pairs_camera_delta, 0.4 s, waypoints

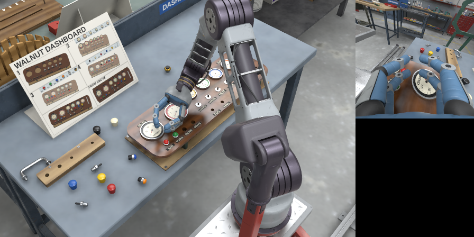R -51 22 1403, -47 84 -28, -88 -45 13, 18, tips 19 -17 147, 18 17 147, -18 17 147, -18 -17 147. Base. Camera 1184, 0 -67 -74

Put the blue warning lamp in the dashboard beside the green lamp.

position x=-34 y=+2 z=-5 rotation rx=+17.8 ry=-19.0 rz=-23.1 grip=-1 thumb thumb_x=+0 thumb_y=+0 thumb_z=+0 index index_x=+0 index_y=-1 index_z=+0 middle middle_x=+0 middle_y=+1 middle_z=+0 ring ring_x=+0 ring_y=+1 ring_z=+0 | base forward=+0 left=+0 turn_left=+0.0
